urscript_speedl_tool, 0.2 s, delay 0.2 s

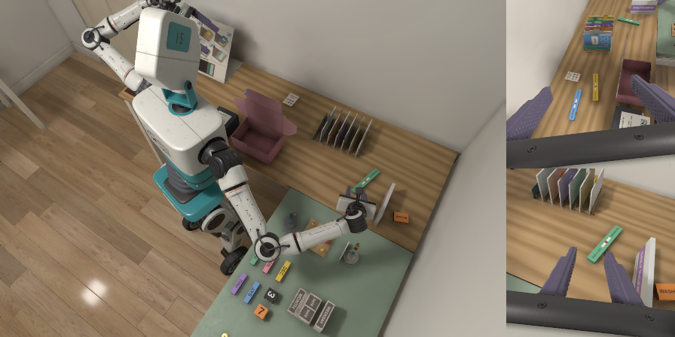R 328 1220 614, 23 63 75, 95 2 -31, 45. L -237 937 1206, 75 64 -18, -23 0 -97, 128. Base. Camera 1382, -5 86 52, 100 6 0

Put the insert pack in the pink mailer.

speedl(in_tool([0.006, 0.179, 0.035, -0.21, -0.27, 0.18]), a=5) # right
rq_move(164) # right
speedl(in_tool([0.000, 0.000, 0.000, 0.00, 0.00, 0.00]), a=5) # left
rq_move(0) # left
set_base([0.000, 0.000, 0.00])
